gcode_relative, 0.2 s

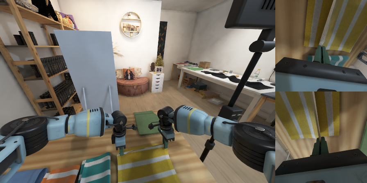R 560 -121 344, -22 -7 -97, 92 31 -23, 3. L 494 129 344, -22 -6 -97, -93 -29 22, 3. Base. Head 6 26. Camera 190 9 877, 90 9 -44, 10 -100 0

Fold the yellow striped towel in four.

T1 G91 G1 X1.9 Y0.5 Z-2.0 A0.0 B0.0 C0.0 S0.0
T2 G91 G1 X2.7 Y1.2 Z-2.2 A0.0 B0.0 C0.0 S4.3
